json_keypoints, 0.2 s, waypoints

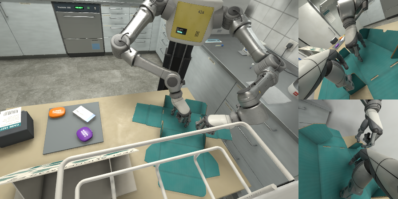R 635 32 17, 1 0 -100, 69 72 1, 57, tips 10 0 133, 16 99 135, 7 47 79, -11 43 70. L 723 138 69, 7 -14 -99, -1 99 -14, 9, tips 17 -35 120, 17 -73 123, 7 -47 80, -11 -43 71. Base. Camera 1181 -130 686, -70 -3 -72, -17 98 12
{"right": {"points": [633.7, 31.2, 137.1, 608.3, 4.0, 16.8, 661.2, 59.5, 17.5], "thumb": [10.3, -0.1, 133.3], "index": [15.7, 98.7, 135.1], "middle": [6.6, 46.8, 78.9], "ring": [-10.7, 43.2, 69.6]}, "left": {"points": [714.3, 154.1, 187.6, 722.5, 151.9, 67.0, 722.9, 123.2, 71.1], "thumb": [17.3, -34.8, 120.2], "index": [17.5, -73.4, 123.2], "middle": [7.1, -46.8, 80.1], "ring": [-10.9, -43.2, 71.4]}, "base": [0.0, 0.0, 0.000]}

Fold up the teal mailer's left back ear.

{"right": {"points": [632.7, 29.2, 117.1, 607.2, 1.9, -2.8, 658.5, 55.8, -2.9], "thumb": [11.2, 2.3, 133.8], "index": [16.5, 98.8, 135.8], "middle": [6.6, 46.8, 79.0]}, "left": {"points": [713.4, 118.0, 156.9, 721.6, 117.0, 36.1, 722.0, 84.9, 40.8], "thumb": [16.1, -30.8, 121.7], "index": [17.3, -73.4, 123.1], "middle": [7.1, -46.5, 80.0], "ring": [-10.9, -43.2, 71.5]}, "base": [0.0, 0.3, 0.001]}
